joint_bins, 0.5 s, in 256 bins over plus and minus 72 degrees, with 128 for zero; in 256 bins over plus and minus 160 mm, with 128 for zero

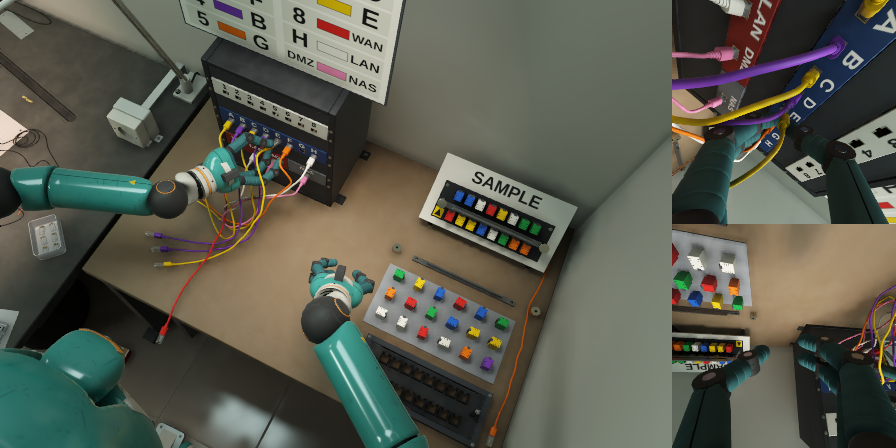R joints 63 83 -58 124 57 -56 -36, 510 -268 195, 62 15 -77, -23 97 0, 31, tips 0 -25 146, 12 23 147, -12 23 146. L joints 71 35 -68 89 -5 -45 -62, 673 -10 210, 91 -36 -23, 38 47 79, 13, tips 0 7 145, 12 -11 143, -12 -34 147. Torso joints 480. Base. Camera 162 -394 1171, 40 17 -90, 46 -89 3

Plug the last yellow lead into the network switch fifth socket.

128 128 128 128 128 128 128 63 128 128 128 128 128 128 128 128 128 119 115 132 120 94 115 140 0 128 128 128 128 128 128 128 128 128 128 128 128 128
